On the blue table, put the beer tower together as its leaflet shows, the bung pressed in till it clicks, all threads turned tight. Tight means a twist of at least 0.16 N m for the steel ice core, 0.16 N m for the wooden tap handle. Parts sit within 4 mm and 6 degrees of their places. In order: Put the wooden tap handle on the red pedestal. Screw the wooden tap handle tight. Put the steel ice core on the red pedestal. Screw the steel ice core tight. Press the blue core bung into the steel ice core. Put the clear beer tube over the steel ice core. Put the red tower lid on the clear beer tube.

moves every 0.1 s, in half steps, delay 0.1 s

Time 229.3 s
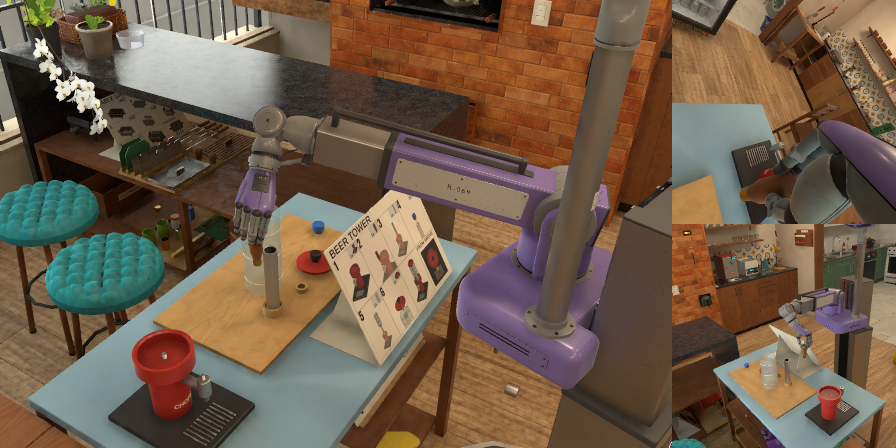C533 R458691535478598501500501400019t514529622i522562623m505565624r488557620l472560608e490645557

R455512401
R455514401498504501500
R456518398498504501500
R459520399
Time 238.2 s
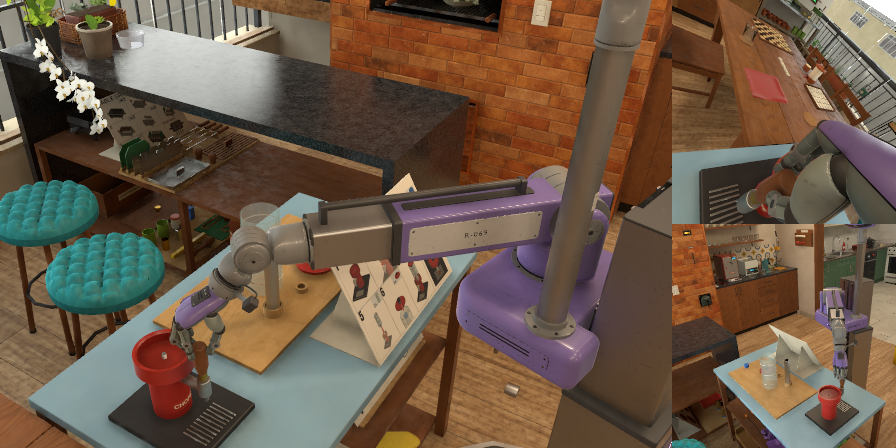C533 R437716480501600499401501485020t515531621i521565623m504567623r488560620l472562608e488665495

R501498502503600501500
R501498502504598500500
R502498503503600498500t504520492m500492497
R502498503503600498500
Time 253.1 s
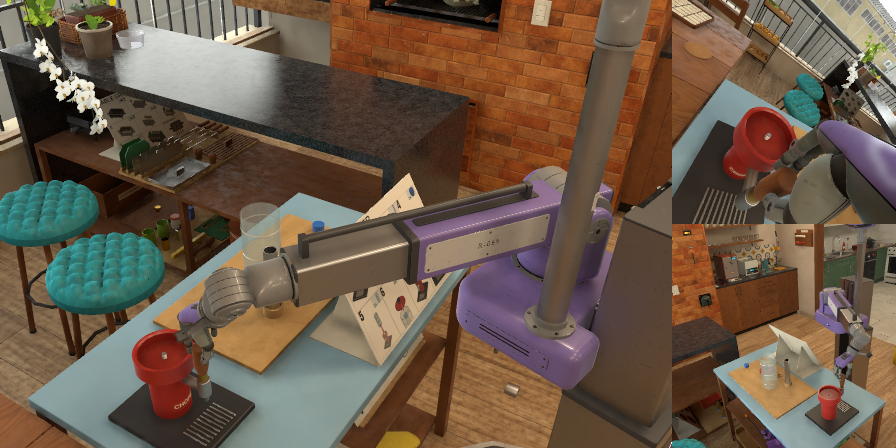C533 R437717480502600500428501569029t517526622i523570623m504571624r487564620l472565608e482666473

R504496502498400504500t499497500i499502500m500501500r500508500l501504500
R502496503498398504500i499499501l500503500
R502496503497400502500
R502496503497400502500
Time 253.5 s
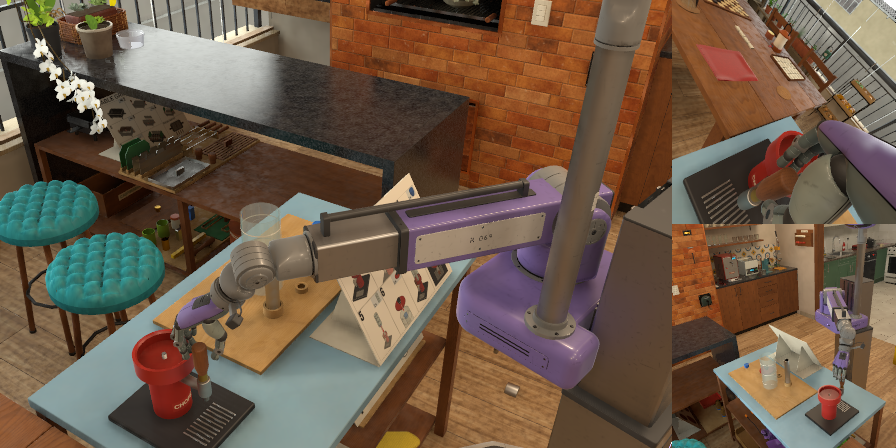C533 R437717479502600501400502501039t516521622i521575623m504574623r487574620l473574608e489666490

R502496503497402502500
R500496504497402502500
R500496504497400502500
R500496504497400502500
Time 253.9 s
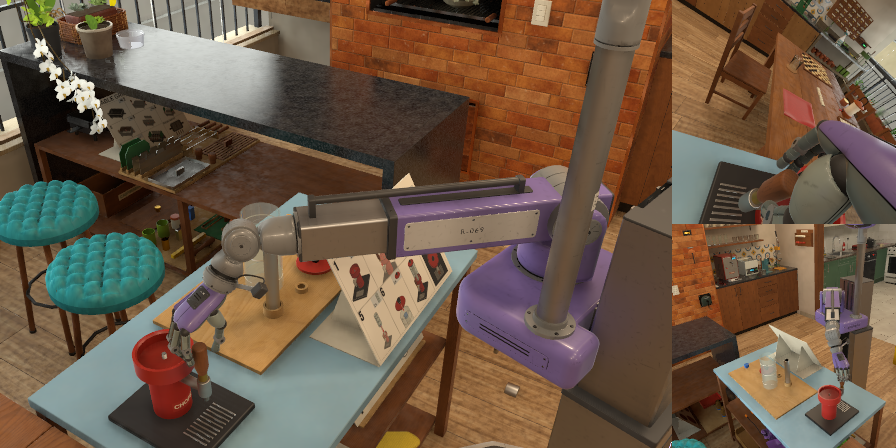C533 R438717480502600501425502434038t515521622i521574623m504574623r487575620l472576607e481666505

R499496506497404502500t500502500i500496500m500498500r500497500l500498500
R499496506497426502500t500505500i500493500m500494500r500494500l500494500
R499496503497452499500t500508501i500490500m500491500r500491500l500491500
Rt500511501m500489500
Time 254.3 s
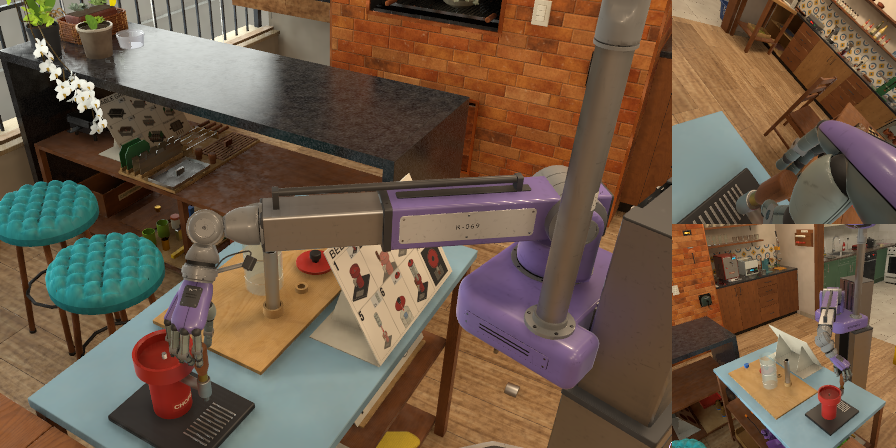C533 R438717480500600500482500402034t515523622i521571623m504572623r487572620l472574608e464666511

R500498500500504500500t500509500i500493499m500494500r500494500l500494500
R501498502500534500500t500501499i500497499m500498499r500494500l500495500
R503500501500560500500t500509496i500494499m500496498r500493500l500494500
R502500499501580502500t502517493i499490498m500493497
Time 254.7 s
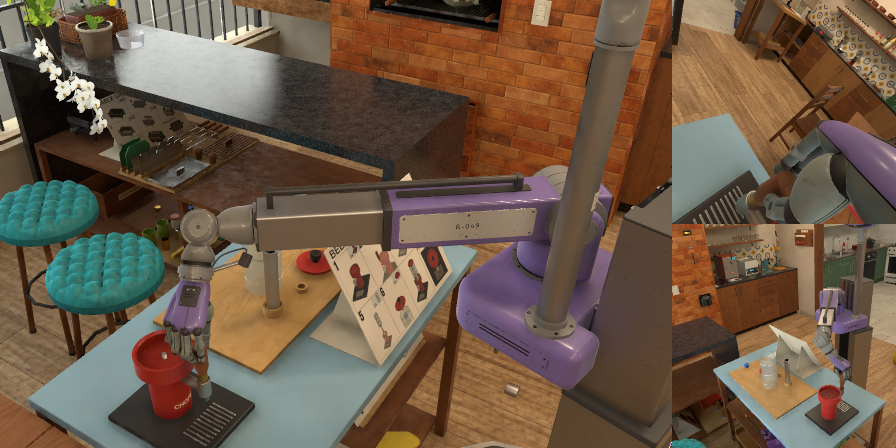C533 R438717480501600500480500402022t515528623i521565623m504566624r487564620l472565608e464666511

R502498499501592502500t503523491i499487497m500491497
R502498499501598502500t503521492
R500498500501600502500t503521492i499486496m500490496r500499500l500499500
R501498502501600502500
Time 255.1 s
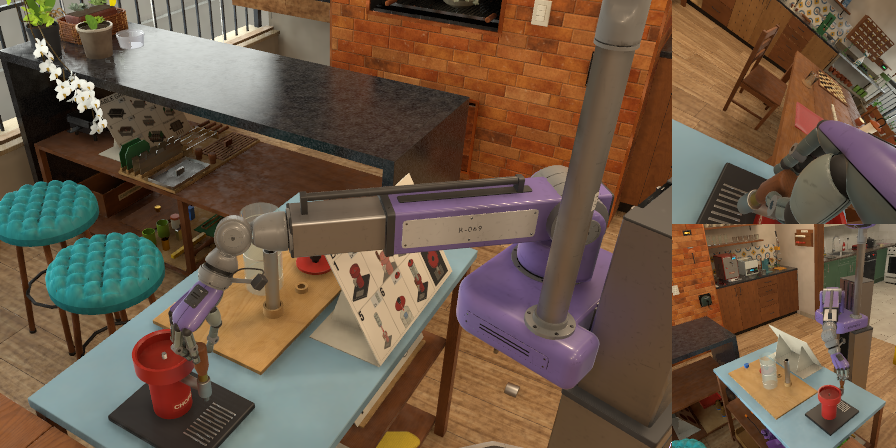C533 R438717480502600500424501435020t515531621i521564623m504566623r487559620l472561608e480666505

R501498502503600501500
R501498502503598501500
R501498502503598501500
R501498502503600501500
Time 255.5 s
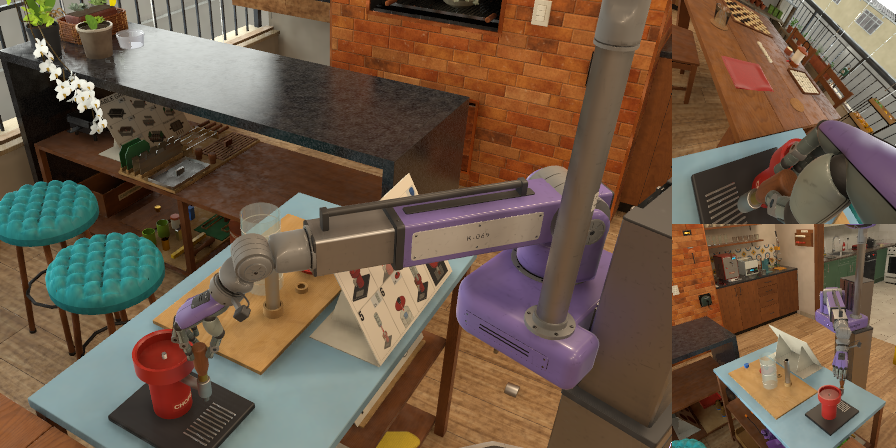C533 R437717479502600499400502504019t516531621i521565623m503566623r487558620l472560608e489666491

R501496502504600500500
R502496503504600500500
R502498503503602498500t500519493i499484496
R504496502502602499500
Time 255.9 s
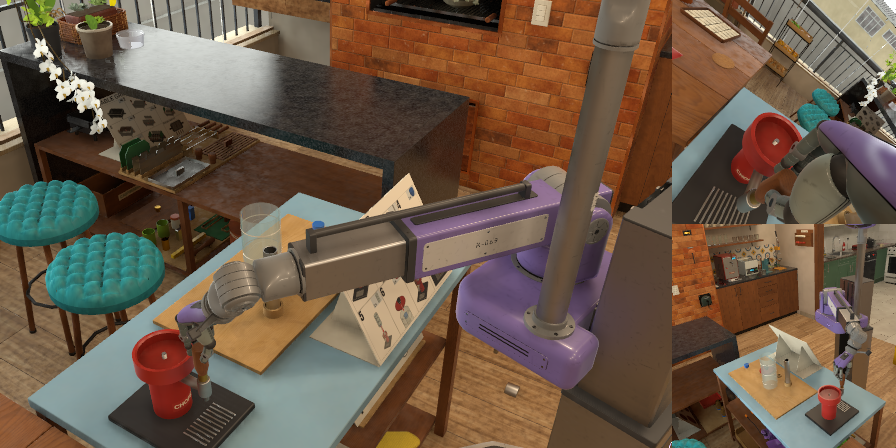C533 R436717480500600499429501571019t517531621i521565623m503566623r487558620l472560608e482666473

R504496502502596499500
R504496502503574498500
R504496500502550496500
R504496500501526497500
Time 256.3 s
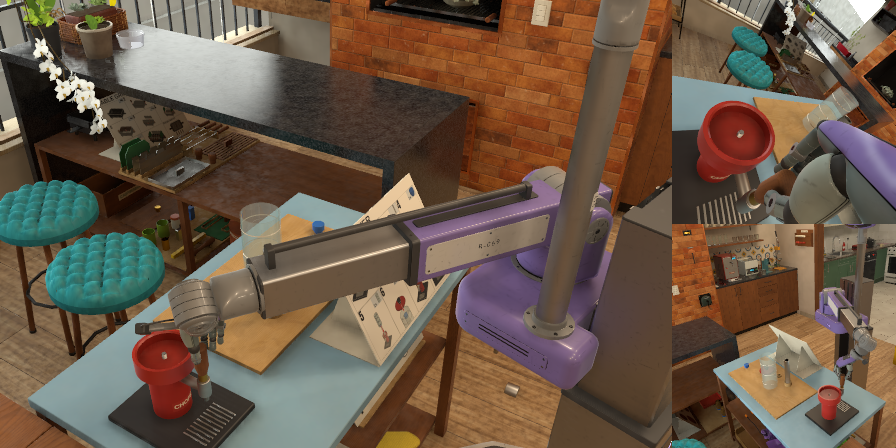C533 R436717480499600500490500599019t517531622i521565623m503565623r487558620l472560608e467666464

hold
Rt499520492
hold
R503498501500500500500
hold
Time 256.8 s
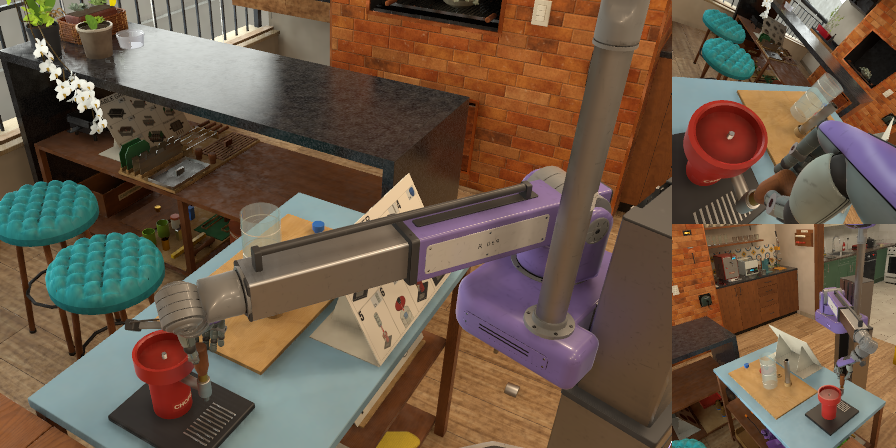C533 R436717480500600500501500600019t517531622i521565623m503566623r487558620l472560608e463666463

hold
Rt498520492i500485496
R503498501500500500500
hold
hold
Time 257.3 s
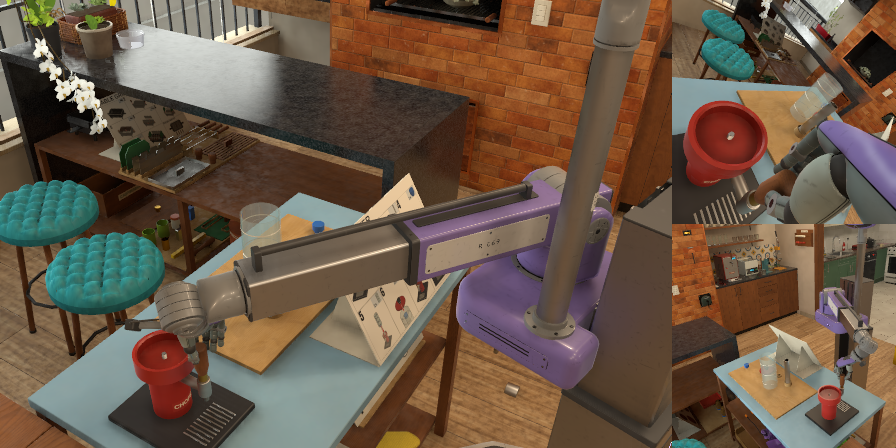C533 R436717480500600500502500600019t516531622i521564623m503566623r487558620l472560608e463666463

hold
Rt499519493i499487497
R504498500499492498500t499509497i499494499m501496499
R506498499499482498500t500499500i500499500m500501500
R506498499499458498500i500501500r500501500l500501500
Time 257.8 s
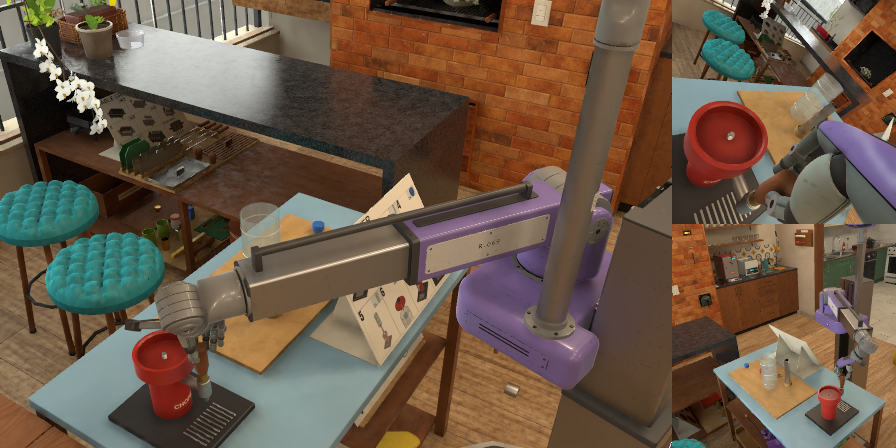C533 R436717480500600500500500600019t515530622i522564623m503566623r487558620l472560608e463666463

R506498499499432498500
R506498499498414501500t499500500i500501500m500501500r500502500l500502500
R506498499498404501500t499499500m500502500r500503500l500502500
R504498500498400501500t499494500i500506500m500505500r500506500l500506500
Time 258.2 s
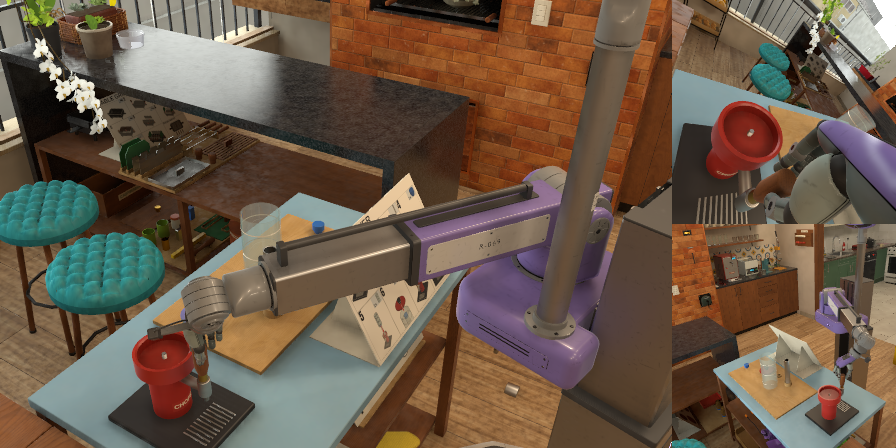C533 R436717480501600500457501590023t516528622i522567623m503567623r487559620l472561608e475666467

R504498500498400501500t500492500i499511500m500507500r500511500l499512500
R504498500499400503500i499508499m501505500r500511500l500512500
R504498502499400503500t500497500i499503499r500509500
R504496502497400502500i500498499r500505499l501505500
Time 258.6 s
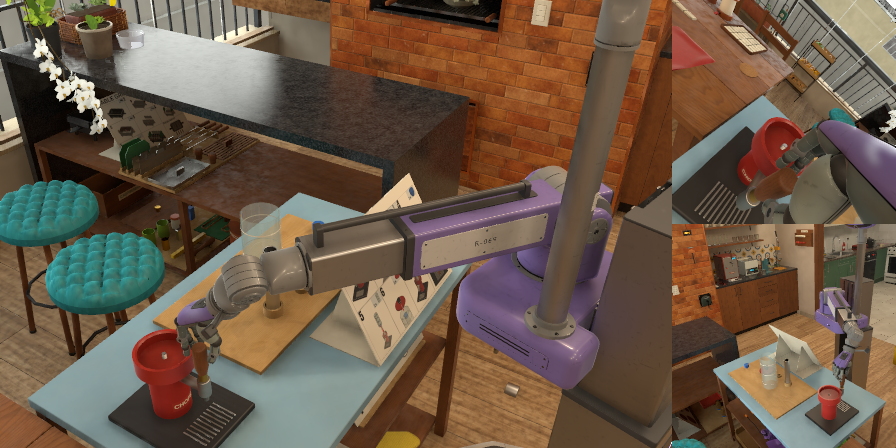C533 R437717480502600500407501538038t515522622i521576624m503574623r487569620l472572608e487666481

R504496502497400502500
R502496503497400502500i500499500
R502496503497400502500
R500496504497402502500
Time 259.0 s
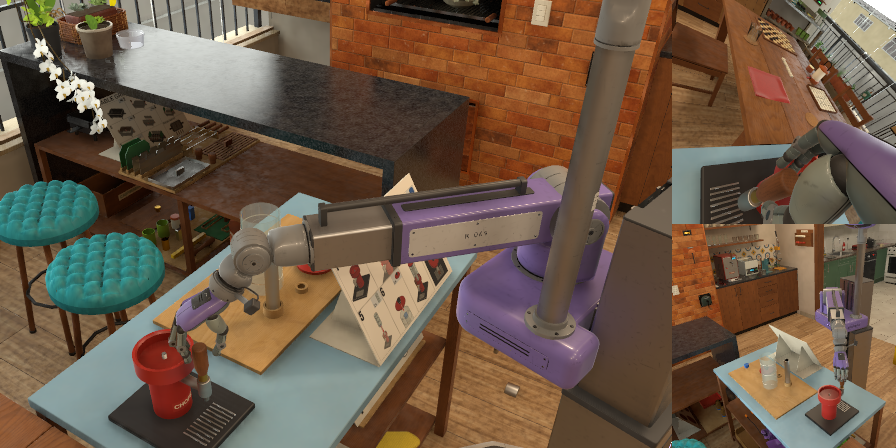C533 R438717480501600501406502465038t515521622i521574623m504574623r487574619l473577607e486666498

R500498504498400501500
R500498504498400501500
R499496503496406500500t500502500i500499500m500497500r500499500l500498500
R499496503497428499500t500506500i500496500m500494500r500496500l500494500
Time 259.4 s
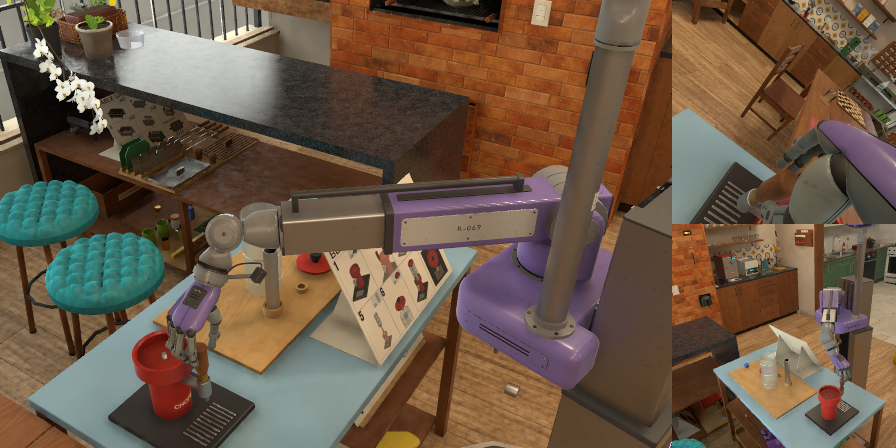C533 R438717480500600501455501411038t515521622i521574623m504574623r487574619l473577607e472666509

R499496503497452499500t500509500i500492500m500491500r500492500l500491500
Rt500511500i500490500m500494500r500490500l500492500
R501498502500504500500t500504500i500491500m500494500r500491500l500493500
R503498501500534500500t500499500i500496500m500499500r500496500l500495500
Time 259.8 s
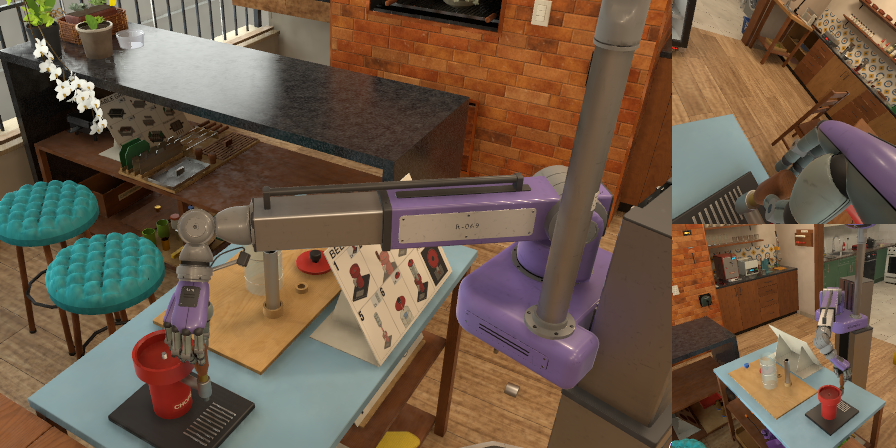C533 R437717480500600499491500400024t515528622i521567623m504567623r487567619l473568607e461666512

R502498499500558500500t500505498m500496499r500496500l500495500
R502500499500580500500t502515495i499494499m500494498
R502498499500594500500t503523491i499490497m500492496
R502498499501600502500t503523491i499489497
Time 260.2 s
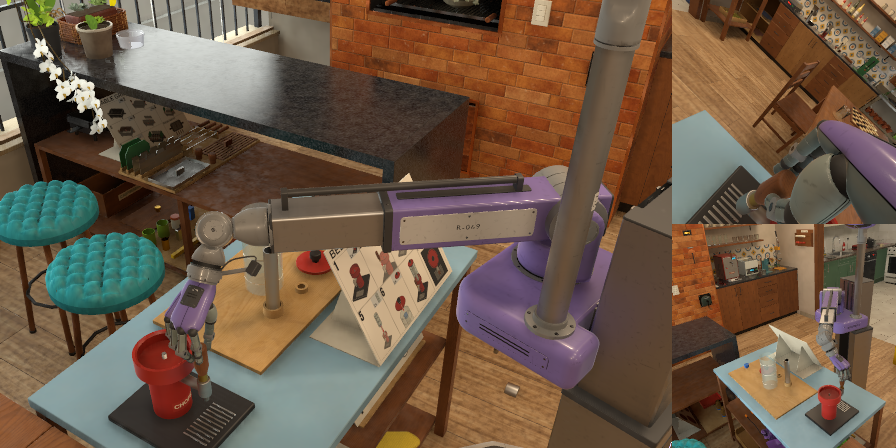C533 R437717480501600500453500412021t515529622i521565623m504566624r487561619l472562608e472666510

R502498499503600501500i500487497m501490497r500498500l500499500
R502496499503600501500t502521492m501489497
R500496500501600502500
R500498500502598503500
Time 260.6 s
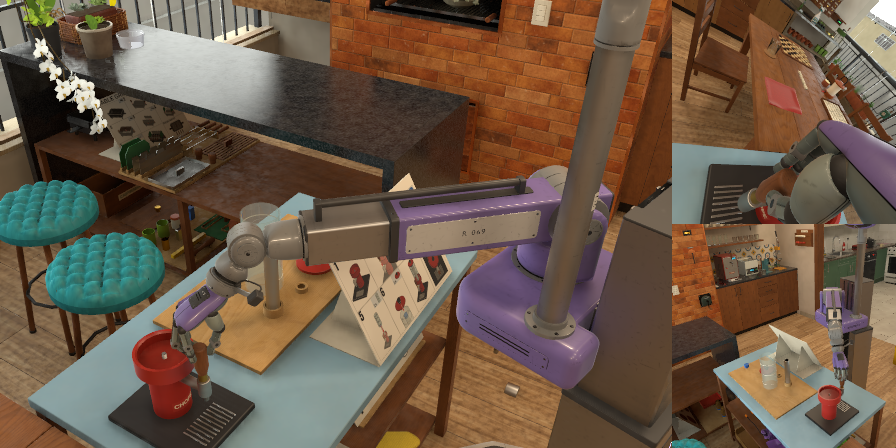C533 R437717480502600499405502468020t515532621i522565623m504567624r487559619l472561608e486666499

R500498500503600501500
R500498500503600501500
R501498502503600501500
R501498502504600500500
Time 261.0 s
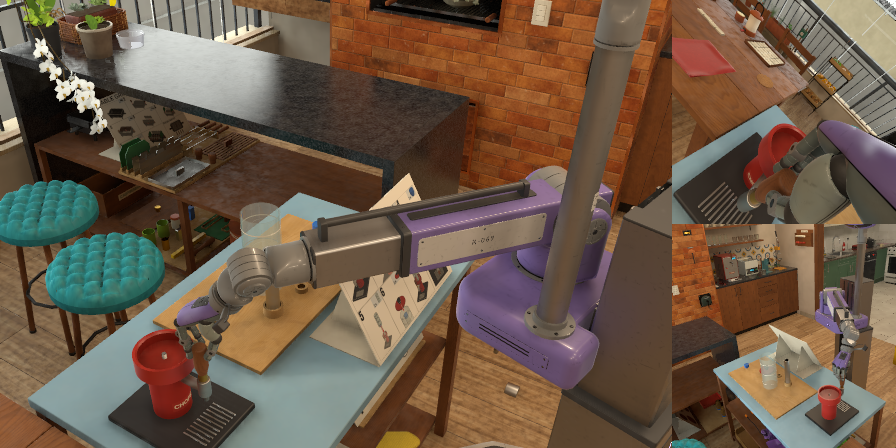C533 R437717480501600499408501540019t515531621i522565623m504567624r487558619l472561607e487666482

R501498502503602498500
R501498502502600499500
R501496502502596499500
R502496503501574497500
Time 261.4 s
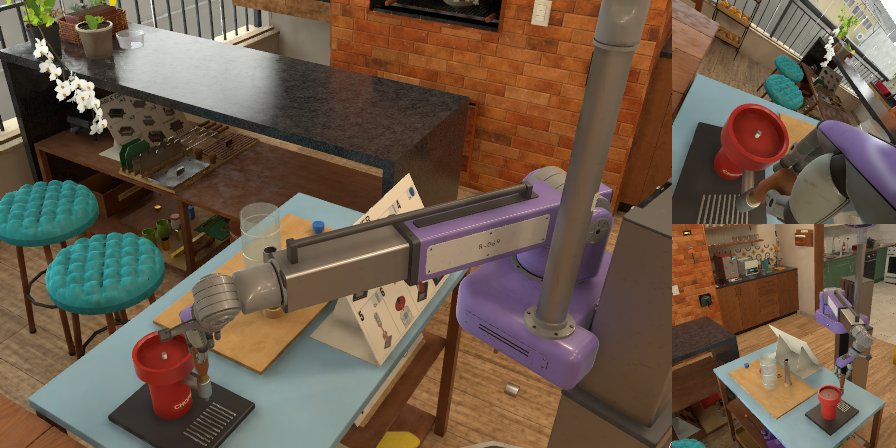C533 R436717480500600499461501592019t516531621i522565623m504566624r487558619l472561607e474666467

R504496502501548497500t500516495i498489498m500492497
R504498502t500505498i499497499m500497499
R503498501500492500500t499500500i500501500m500501500
R504498500500460500500t500500499r500501500l500501500
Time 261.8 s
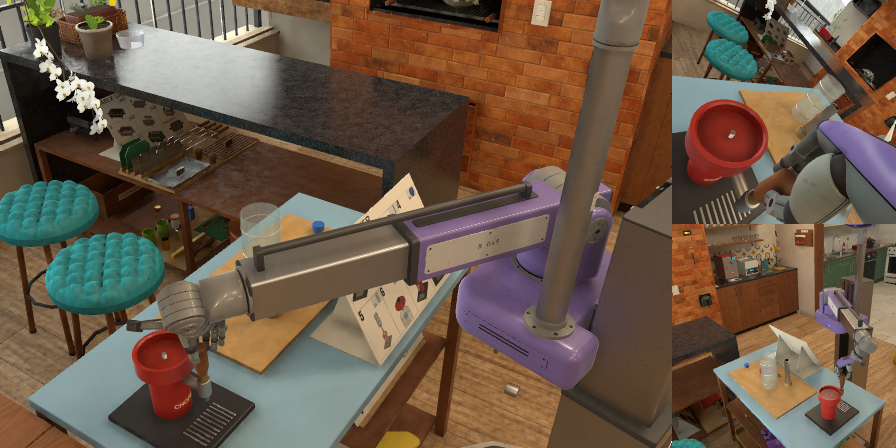C533 R436717480500600500499500600020t517530622i522565623m504566624r487558619l472561607e463666463

R504498500500432500500t499500500i501501500m500502500r500502500l500502500
R503498498498414501500t499500500i500501500
R503498498498404501500t500498500i500503500m500503500r500504500l500504500
R504498500498400501500t499494500i500508500m500505500r500509500l500509500
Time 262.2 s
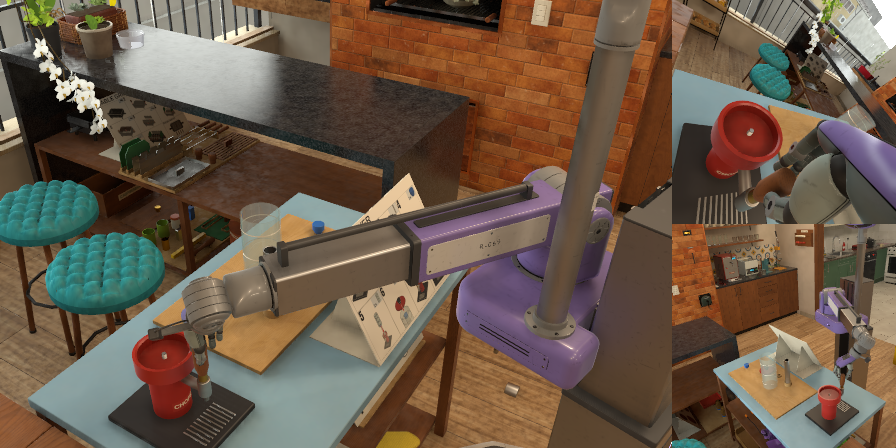C533 R437717480501600500457501590024t516529622i523568624m504568624r487560619l472562608e475666467

R504498500498400501500t499492500i499508499m500507499r500510500l500512500
R503498501499400503500i499504499m500504499r500511500l500510500
R504496502498400504500
R504496502498400504500
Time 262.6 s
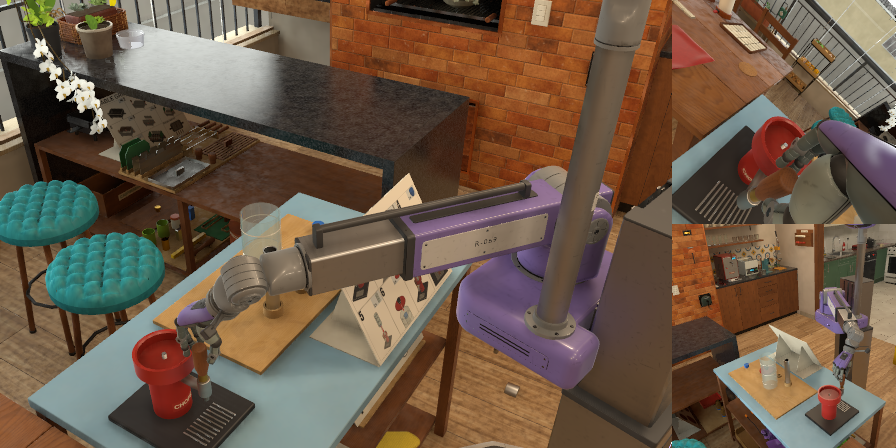C533 R437717479502600500408502539038t516522622i522575623m504574623r487570619l472574608e487666481

R502496503498404504500l500501500
R500496504498426504500
R500494504498450504500
R501496502499476503500
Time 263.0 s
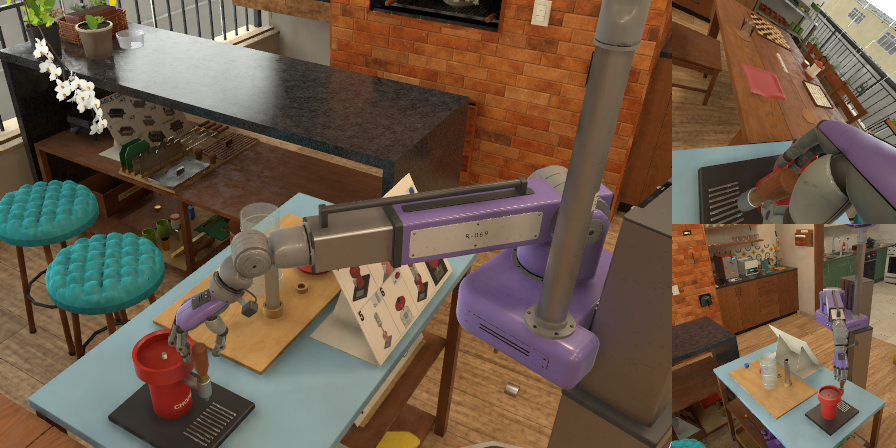C533 R437717480501600500404501474039t515521622i521575623m504574623r487574619l472576607e487666497

R501496502498492501500
hold
hold
Rt500502500m500498500r500499500l500498500
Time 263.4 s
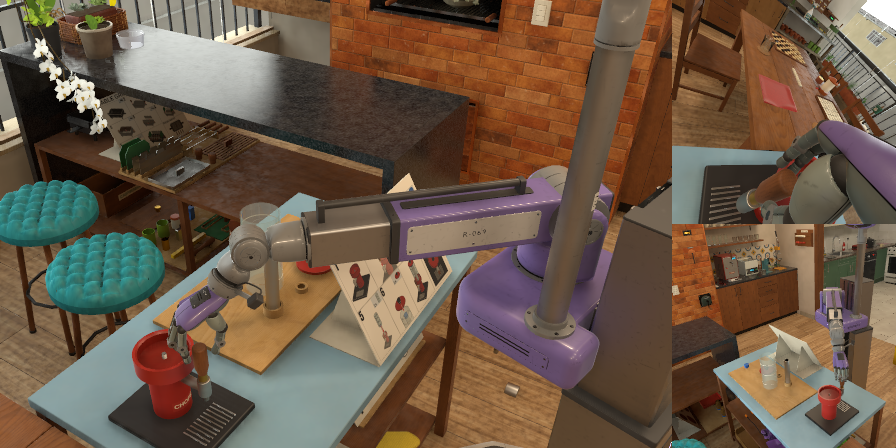C533 R437717480501600500407501463039t515521622i521575623m504574623r487574619l472576607e486666499

R501498502501502502500t500505500i500496500m500495500r500496500l500494500
R501500502501506502500t500508500i500492500m500491500r500492500l500491500
R500498500500510500500t500510500i500490500m500489500r500490500l500490500
R500498500500512500500t500511500i500490500m500489500r500489500l500494500
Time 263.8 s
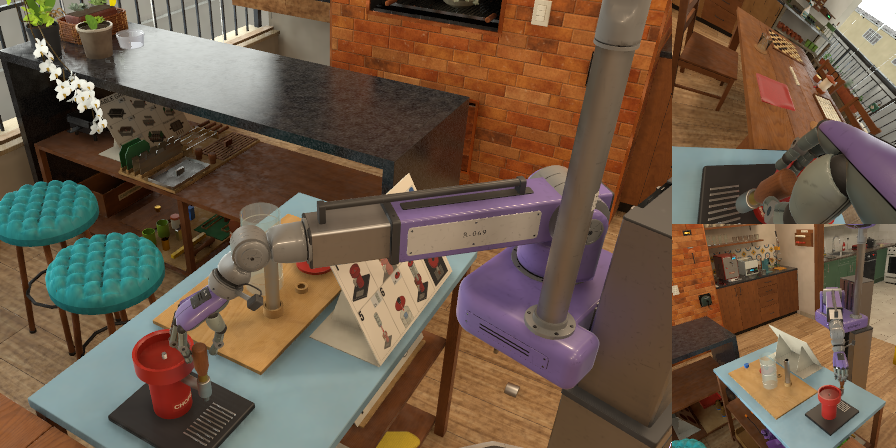C533 R437717480500600500406500466027t515527622i521569623m504568623r487569619l472569608e487666499

R501498502500520500500t500505500m500499499r500495500l500496500
R501498502500528500500t501512495m500496497
R503500501500532500500t503525488i499489496m501492495
R501500502501532502500t504526488m501491496
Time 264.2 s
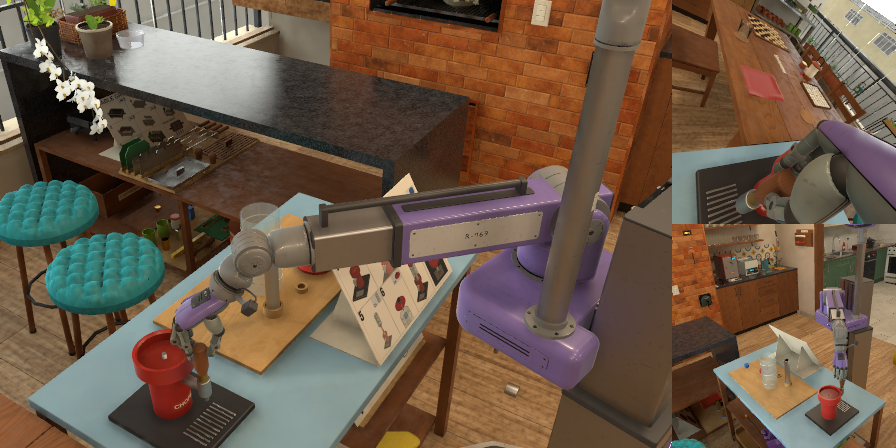C533 R437717480500600500402500482021t515530622i522565623m504566623r487562619l472564608e488666496

R501498502501532502500t503525490i498487496m501489497
R500496500500532500500t503525489i498485496m501488497r500497500l500497500
R500496500500532500500t503528487i499482495m501487496
R501498502500530500500t502524490i499485496m500488496
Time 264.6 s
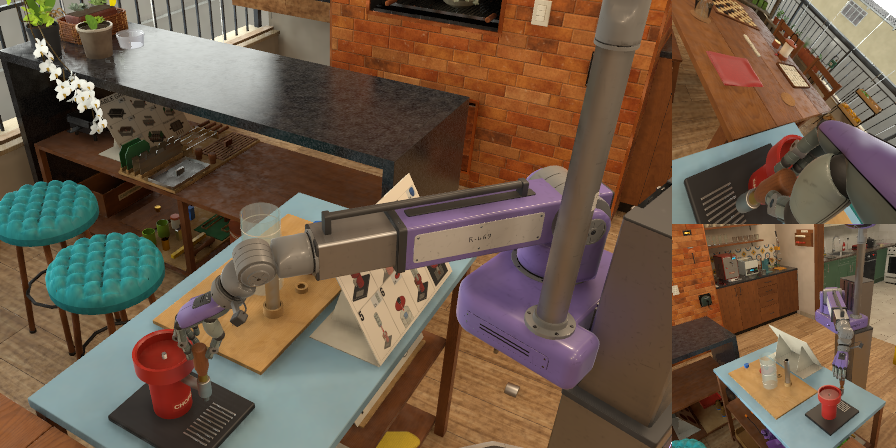C533 R437717480500600500400500507019t516531621i521565623m504566623r487561619l472562608e489666490

R501498502500528500500t503526489i499485496
R501498502500526500500t502524490i498486496
R501498502500524500500m501489496
R501498502502522499500
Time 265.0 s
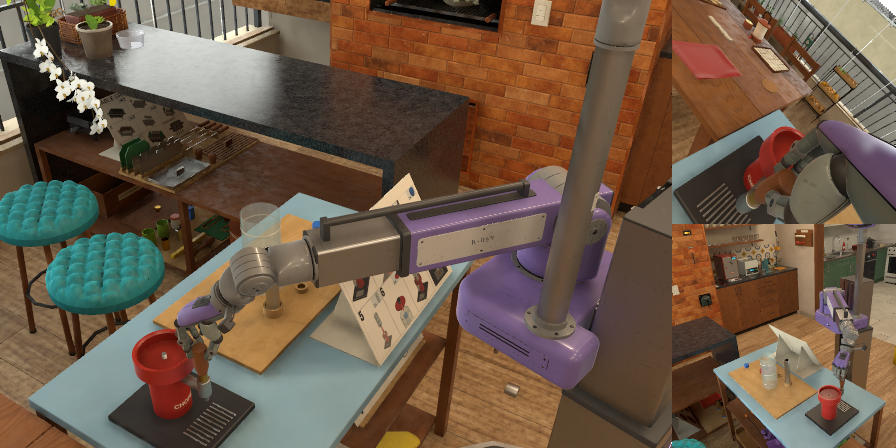C533 R437717480500600499404500528019t516531622i521565623m503565623r487559619l472561608e489666485

R501498502502522499500
R503498501500522500500
R504498502500522500500
R501498502500522500500t502525489i500484496m501488496
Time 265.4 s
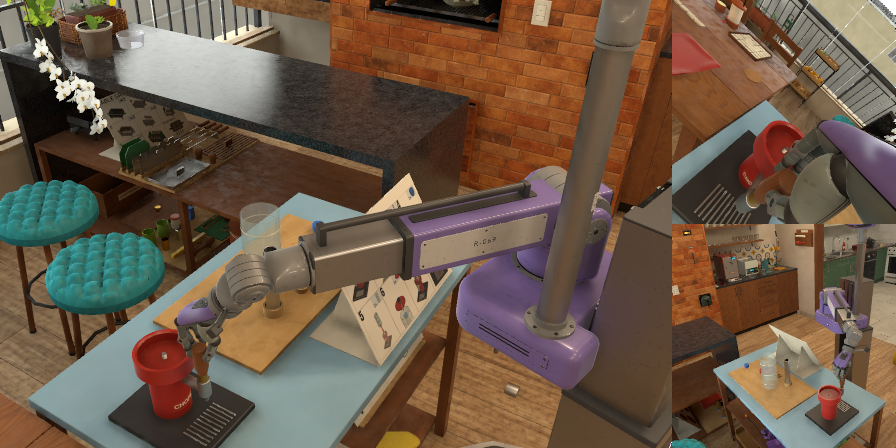C533 R437717480500600500410500543019t516531621i521565623m503565623r487559619l472561608e488666481

R501498502500522500500t502529487i500482495m501487495
R503498501500524500500t502527488i499483496m501488496
R503498501500524500500t501524490i499486496m501489496
R501498502500524500500t502525489i498484496m502488496
